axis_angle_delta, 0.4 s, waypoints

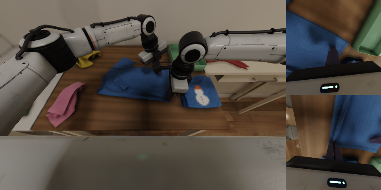R 378 -125 17, 1 0 -100, 100 -9 1, 4. L 539 -94 18, 0 -34 -94, 50 -82 29, 0. Base. Head 0 58. Camera 138 0 424, 53 0 -85, 0 -100 0

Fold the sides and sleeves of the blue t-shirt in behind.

right position: 0.1 0.0 0.2; rotation: 0.01 0.96 0.28 0.4; gripper: 0.3
left position: 0.0 0.0 0.2; rotation: 0.47 0.88 -0.06 0.1
